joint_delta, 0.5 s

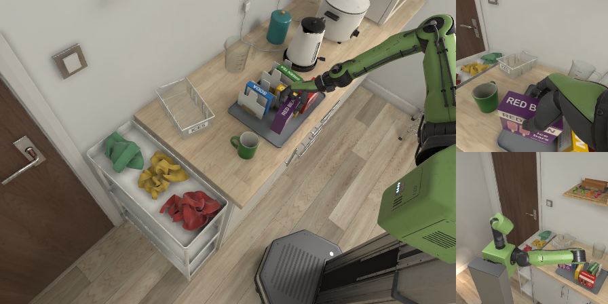R joints -44 108 109 -5 131, 470 -356 170, 7 41 -91, 99 -16 1, 44, tips 13 20 126, 24 79 126, 3 80 126, -10 40 66. Torso joints 799. Base. Camera 447 463 1049, 14 -50 -85, -90 -43 10

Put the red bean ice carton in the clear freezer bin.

R496501502494500485t501512498i500494500m500494499r500500501 T558
